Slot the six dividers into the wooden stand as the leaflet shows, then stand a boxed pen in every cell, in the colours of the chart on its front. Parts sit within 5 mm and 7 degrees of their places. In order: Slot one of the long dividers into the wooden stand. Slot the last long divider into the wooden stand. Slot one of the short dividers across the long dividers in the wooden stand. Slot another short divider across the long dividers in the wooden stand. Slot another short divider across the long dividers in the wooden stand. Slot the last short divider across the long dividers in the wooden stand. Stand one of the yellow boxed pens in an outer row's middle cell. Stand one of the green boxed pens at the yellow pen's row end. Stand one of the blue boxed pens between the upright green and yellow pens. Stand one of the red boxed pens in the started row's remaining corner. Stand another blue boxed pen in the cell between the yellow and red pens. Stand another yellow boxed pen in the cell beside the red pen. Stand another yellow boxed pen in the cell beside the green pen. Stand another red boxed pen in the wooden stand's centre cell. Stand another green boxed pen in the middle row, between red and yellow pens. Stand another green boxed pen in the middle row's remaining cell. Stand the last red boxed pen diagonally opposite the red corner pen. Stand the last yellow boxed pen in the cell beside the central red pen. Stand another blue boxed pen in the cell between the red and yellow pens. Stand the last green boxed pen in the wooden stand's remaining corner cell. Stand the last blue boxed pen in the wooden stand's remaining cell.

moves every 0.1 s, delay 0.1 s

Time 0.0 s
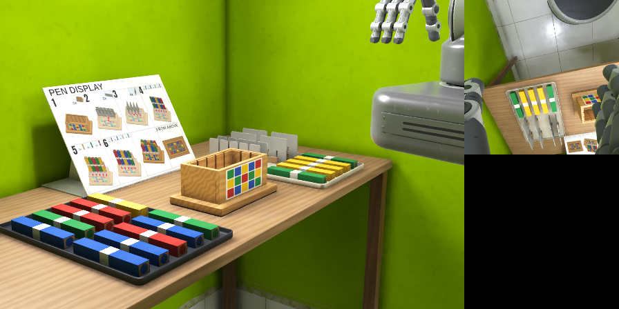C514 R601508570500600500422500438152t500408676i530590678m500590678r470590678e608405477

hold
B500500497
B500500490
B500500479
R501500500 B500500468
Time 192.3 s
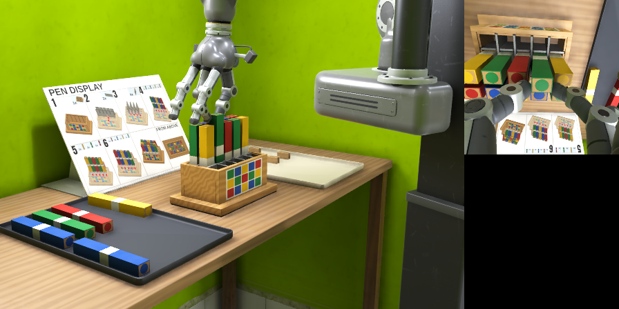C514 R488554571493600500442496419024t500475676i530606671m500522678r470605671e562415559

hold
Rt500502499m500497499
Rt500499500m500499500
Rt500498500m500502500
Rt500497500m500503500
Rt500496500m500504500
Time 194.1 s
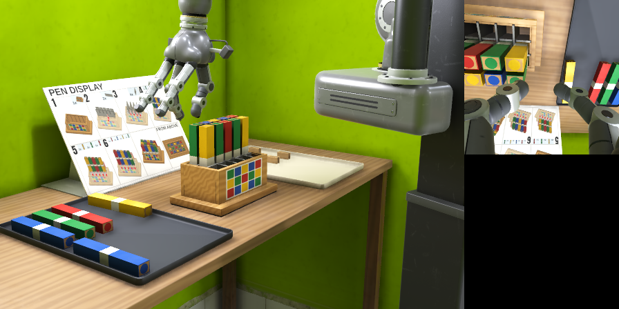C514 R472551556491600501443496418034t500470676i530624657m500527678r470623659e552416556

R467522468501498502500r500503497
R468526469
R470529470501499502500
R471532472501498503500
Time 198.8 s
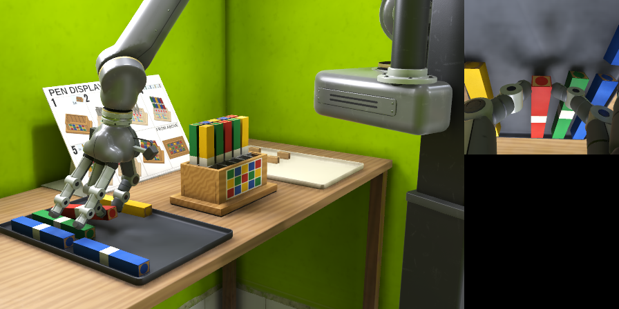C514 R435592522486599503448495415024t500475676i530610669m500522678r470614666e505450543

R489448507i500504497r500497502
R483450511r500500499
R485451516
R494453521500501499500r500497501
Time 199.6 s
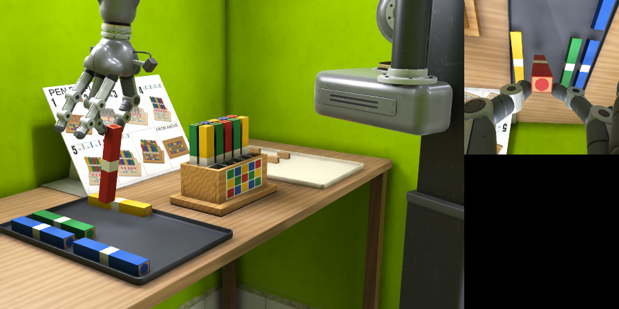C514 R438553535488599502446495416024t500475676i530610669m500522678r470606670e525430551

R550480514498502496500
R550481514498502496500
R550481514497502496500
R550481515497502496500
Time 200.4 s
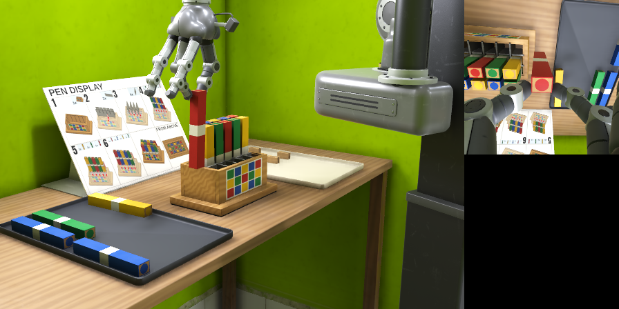C514 R481537550496600496442495419024t500475676i530610669m500522678r470605670e561409547

R522499521
R513501515
R507501509
R504501505
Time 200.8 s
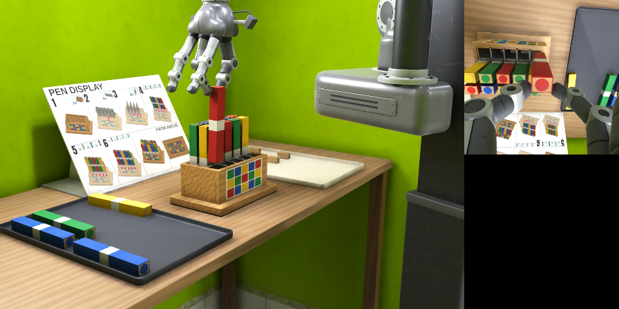C514 R489536558497600495442495419024t500475676i530610669m500522678r470605670e568407544

R502500502
hold
hold
hold
hold
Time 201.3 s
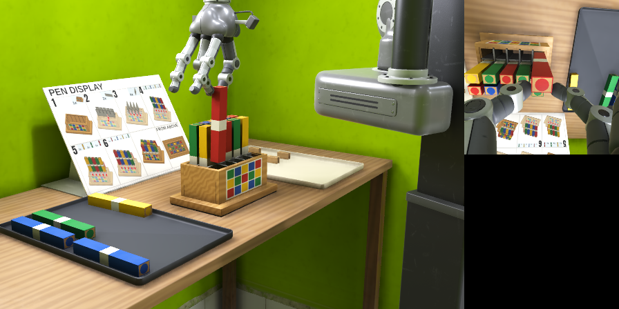C514 R490536559498600496442495419024t500475676i530610669m500522678r470605670e568407545

hold
R501504500
R501509500
R498510501
R496509503
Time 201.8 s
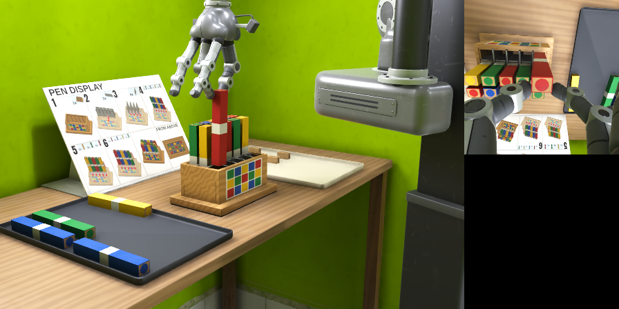C514 R490539559498600496441495419024t500475676i530610669m500522678r470605670e567407546

R498507502
R501505499
R502502498
hold
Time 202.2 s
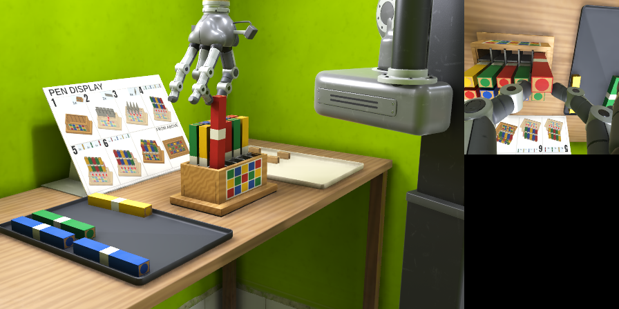C514 R489542559498600496441495419024t500475676i530610669m500522678r470605670e565409549

hold
R499512501
R498524501
R498528501
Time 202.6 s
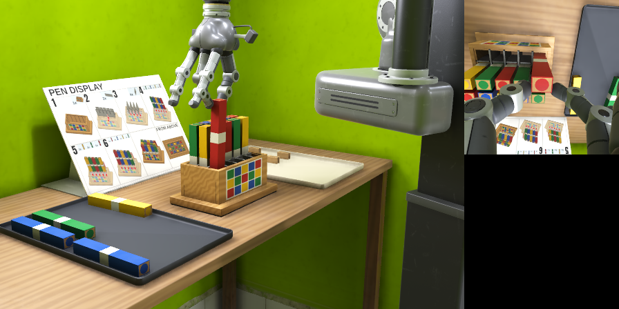C514 R489545559498600496441495419024t500475676i530610669m500522678r470605670e564410550

R499525501
R500518500
R500511500
R500505500
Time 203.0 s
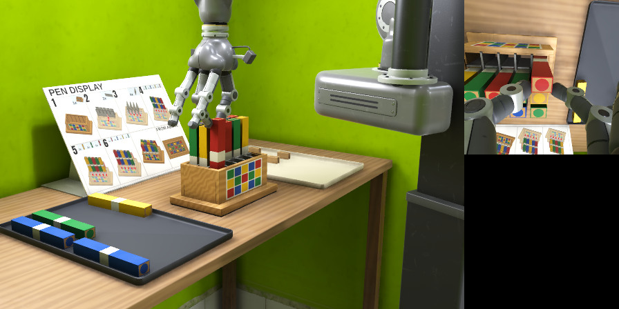C514 R489555560498600495441495419024t500475676i530610669m500522678r470605670e558414557

hold
hold
hold
R500500500t500502499i500502499m500497499
Rt500499500i500501500m500499500
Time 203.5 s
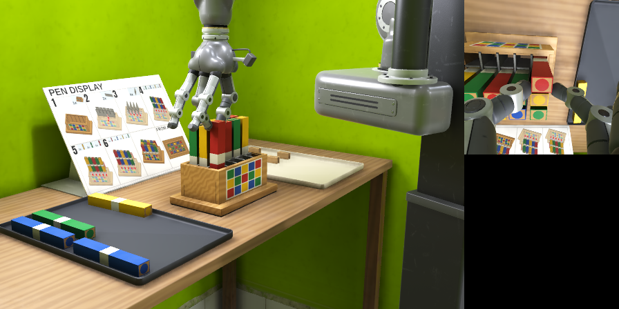C514 R489556560498600496441495419024t500475676i530610669m500522678r470605670e558415557

Rt500498500m500502500
Rt500497500m500503500
Rt500497500m500504500
Rt500497500i500502499r500502499
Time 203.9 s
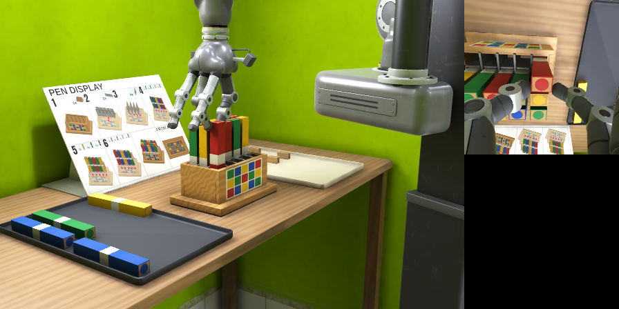C514 R489556560498600496441495419028t500473676i530610669m500524678r470605670e558415557

Ri500508494r500510493
Rt500499500i500511491r500513492
R500493500i500510491r500512492
R500481500i500507494r500509493
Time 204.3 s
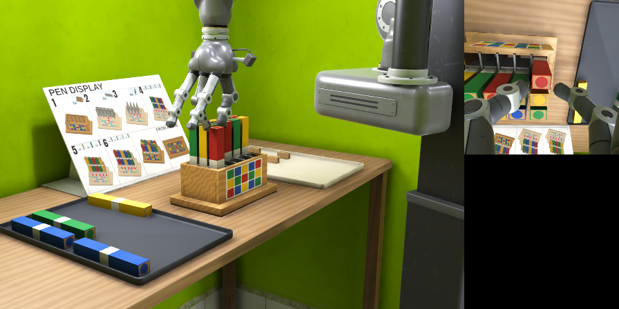C514 R489556560498600496441495419033t500470676i530616664m500527678r470615665e558415557

R492480496i500505496
R476490489501501501500r500505496
R462503484502501502500i500501499
R458512481502501503500r500504496
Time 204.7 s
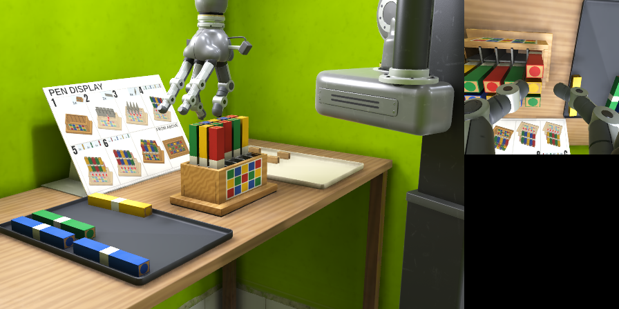C514 R484550557497600496441495419034t500470676i530624657m500527678r470621660e558413554

R460519481502501503500r500502498
R464527483503502504500i500503497
R468535485503502504500
R473540487503501504500
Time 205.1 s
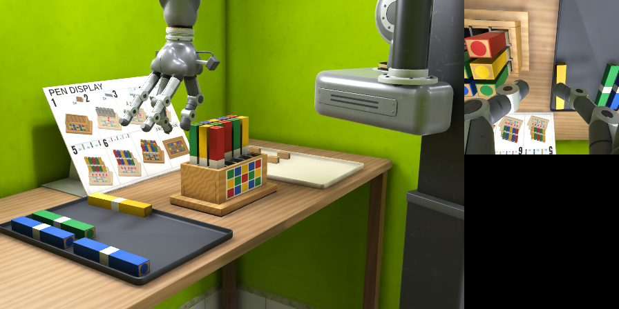C514 R466558550493600500439496421034t500470676i530622659m500527678r470625657e542420555

R478543489502501504500
R480543490502501504500
R483541492502501504500e468524493
R486535494
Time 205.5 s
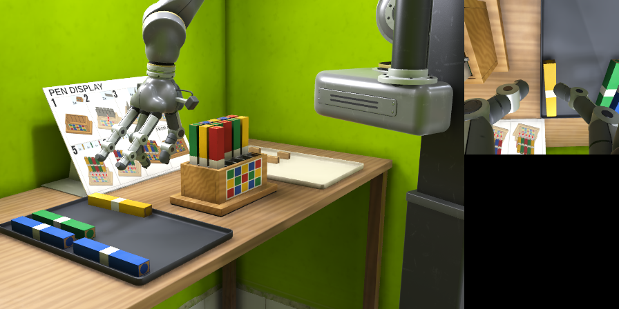C514 R457574545490599503438496422034t500470676i530622659m500527678r470625657e525431553

R491527496501500502500
R495518498
R498510498
hold
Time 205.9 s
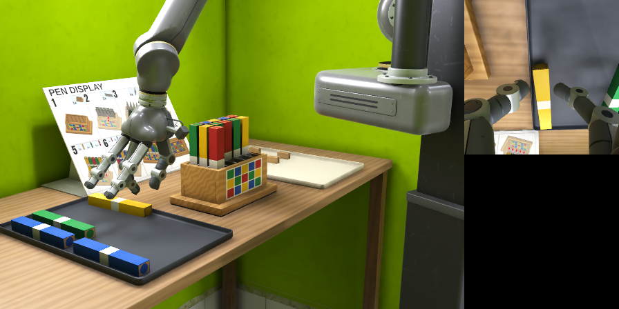C514 R451589542487599505437496422034t500470676i530622659m500527678r470625657e516440551

R500500501
hold
hold
R500510500t500502500m500499500
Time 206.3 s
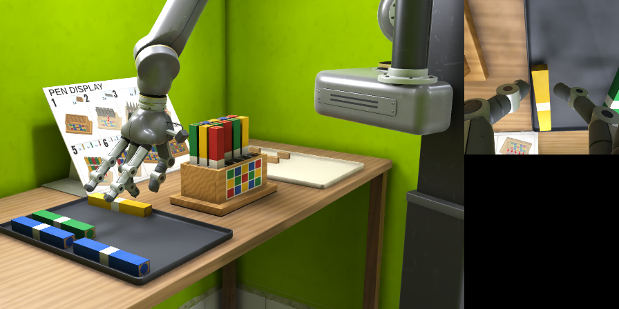C514 R451590542487599505438496422034t500470676i530622659m500527678r470625657e515440551

R500519500
R500518500t500501500
R499511498
R491504487
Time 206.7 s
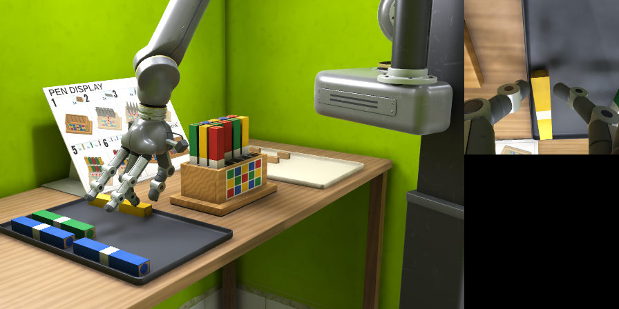C514 R451595542487599505437496422032t500472676i530622659m500526678r470625657e512444550

R484501478
R489500484
R499500497
R502500503
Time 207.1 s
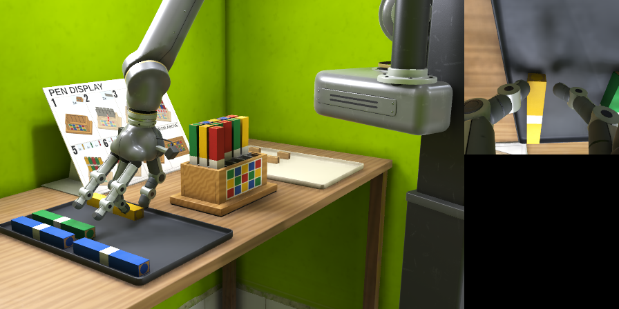C514 R446597536487599505437496422031t500472676i530622659m500526678r470625657e509446546

R501501502
R500505501
R502509502
R502508502
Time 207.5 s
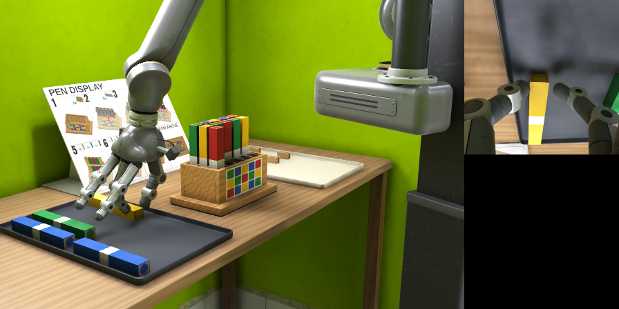C514 R447598537487599505438496422031t500472676i530622659m500526678r470625657e508447547

R501504500
R500501500
hold
hold
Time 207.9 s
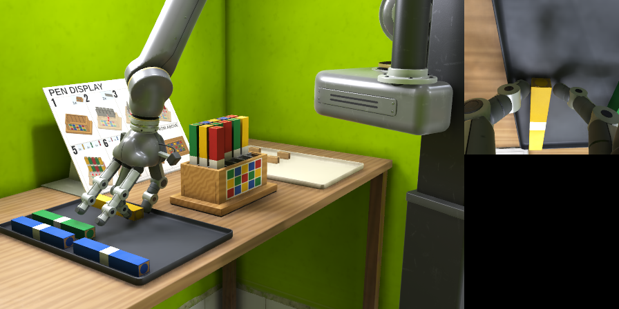C514 R447601537487599505438496422031t500472676i530622659m500526678r470625657e507448546

hold
Rt500505500i500502498m500495500
R500500500
Rt500501500m500499500
Rt500503499i500501499m500495498r500497503
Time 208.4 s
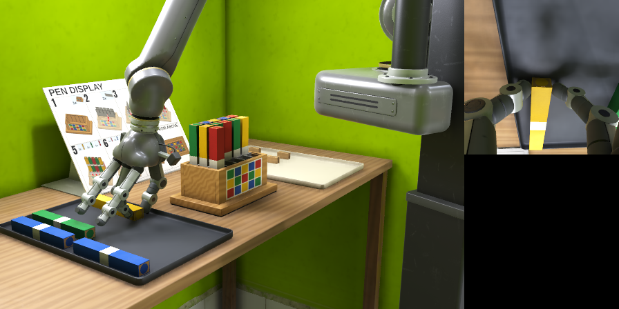C514 R447601537487599505438496422026t500474676i530622660m500523678r470625657e507448546

R500490500t500504499i500498502m500494498r500493506
R499472501i500496503m500494498r500493506
R497456503t500504499i500496503r500493505
R496450505i500497503r500493505
